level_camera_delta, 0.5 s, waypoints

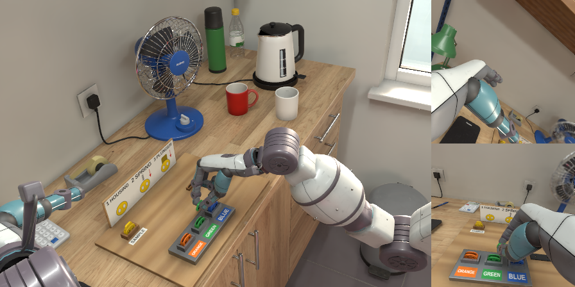R -95 772 801, -46 87 -20, -71 -22 66, 0, tips 22 48 153, 25 68 155, 9 55 79. L -305 417 460, 4 37 93, 100 -1 -4, 119, tips 21 13 152, 30 -130 154, 6 -130 154. Camera 873, -5 60 80, 100 8 0

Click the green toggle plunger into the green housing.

R499511481501499502501t500506498i501493498m500500500 L500500500
